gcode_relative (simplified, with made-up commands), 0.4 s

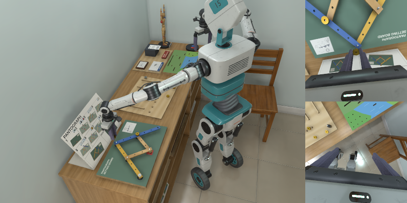R 417 -143 331, 0 0 -100, 0 -100 0, 128. L 198 781 99, 0 0 -100, -60 80 0, 23. Base. Camera -918 1071 1344, 66 -36 -66, -53 -84 -8

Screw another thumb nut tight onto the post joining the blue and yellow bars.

T2 G91 G1 X-3.3 Y5.0 Z-9.4 A-0.1 B-0.1 C1.6 S17.6
